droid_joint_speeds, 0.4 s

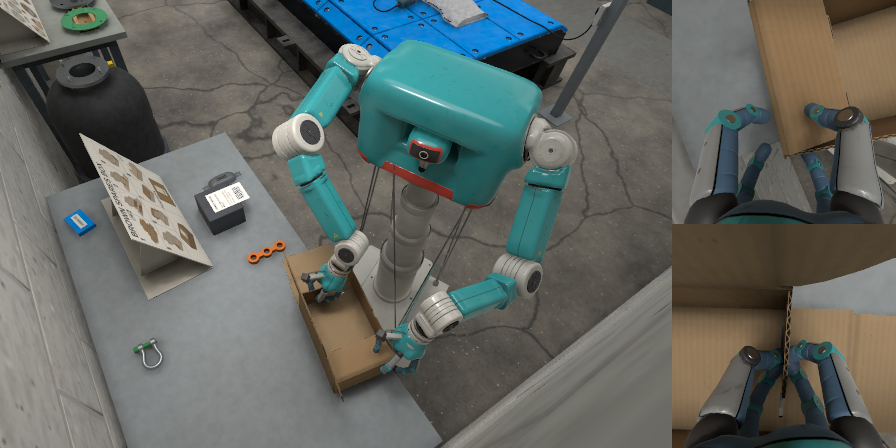R joints 95 15 -117 81 79 -59 -99, 495 -82 878, 32 -22 -92, -94 -22 -27, 0, tips 0 -5 120, 10 0 117, 0 8 122, -9 0 117. L joints 39 18 -19 84 34 -87 115, 568 165 926, 35 -25 -90, -14 -97 21, 55, tips 0 38 123, 30 0 122, 0 -30 122, -36 0 123. Torso joints 527. Base. Camera 965 198 1953, -53 -28 -80, -52 85 5

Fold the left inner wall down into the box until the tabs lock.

[0.00, 0.00, 0.00, 0.00, 0.00, 0.00, 0.00, 1.00, 0.000, 0.000, 0.000, 0.000, 0.000, 0.000, 0.000, 0.000, 0.000, 0.000, 0.000, 0.000, 0.02, 0.17, -0.12, 0.04, 0.22, 0.22, -0.85, 0.44, 0.000, 0.015, 0.000, 0.019, 0.000, 0.001, 0.000, -0.017, 0.001, -0.021, 0.000, 0.001, 0.000, 0.000, 0.000, 0.000]
